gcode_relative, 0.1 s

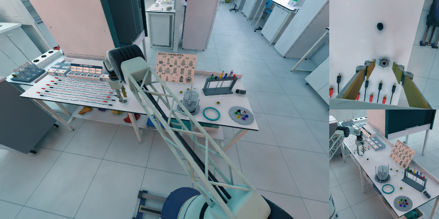R 774 750 51, 0 0 -100, -100 -6 0, 69. Base. Camera 54 223 866, 62 11 -78, 18 -98 0

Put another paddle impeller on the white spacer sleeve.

G91 G1 X0.0 Y-0.5 Z-4.8
